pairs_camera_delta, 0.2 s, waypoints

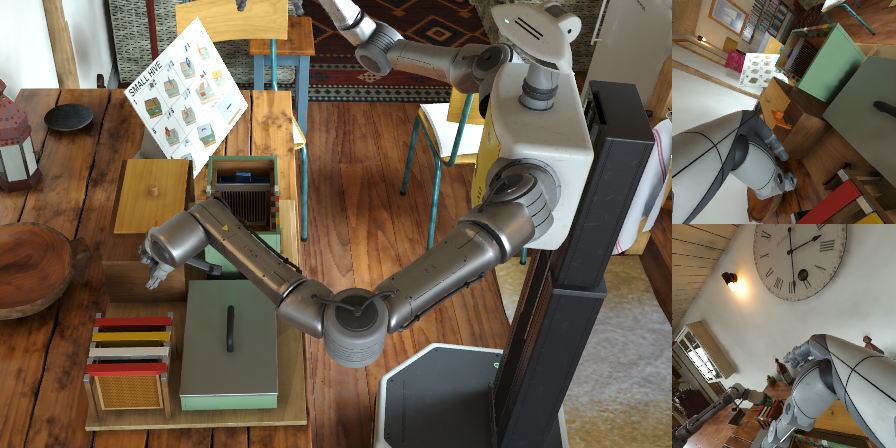R -135 -471 1727, 5 90 -44, -96 -7 -27, 104, tips 9 -10 133, 25 112 135, 7 113 135, -11 113 131. L -360 103 1592, -47 69 56, 7 66 -75, 11, tips 15 -31 135, 16 -70 136, 7 -47 80, -11 -44 71. Base. Camera 1379, 6 -74 -67

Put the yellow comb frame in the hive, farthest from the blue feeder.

R: position x=+0 y=+0 z=+0 thumb thumb_x=+0 thumb_y=+0 thumb_z=+0 | L: position x=-18 y=+36 z=-38 rotation rx=-0.7 ry=-0.1 rz=+0.1 thumb thumb_x=+0 thumb_y=+0 thumb_z=+0 index index_x=+0 index_y=+0 index_z=+0 middle middle_x=+0 middle_y=+0 middle_z=+0 ring ring_x=+0 ring_y=+0 ring_z=+0 | base forward=+0 left=+0 turn_left=+0.0
